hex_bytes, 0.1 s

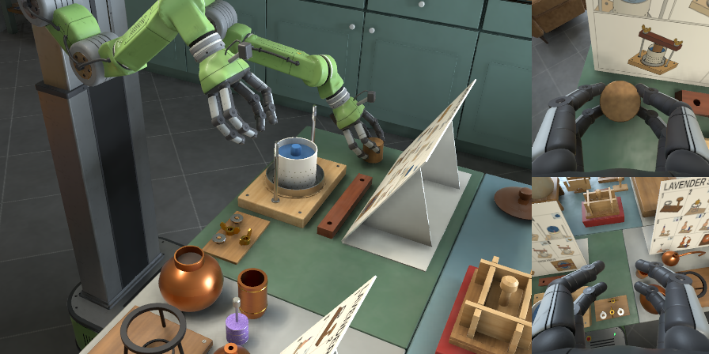R -15 536 947, 52 77 -38, -59 1 -81, 42, tips 18 -29 147, 18 29 147, -18 29 146, -18 -29 147. L 291 831 1368, 60 76 -23, -36 0 -93, 38, tips 19 27 146, 18 -28 146, -18 -29 146, -18 29 146. Base. Camera 1676, 0 56 83, 100 -1 0

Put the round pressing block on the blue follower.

800800800800800800A9E80080080080080080080080080080080080087281E77A7F77FA80CCFD800800800800800800800800800800800800800800800
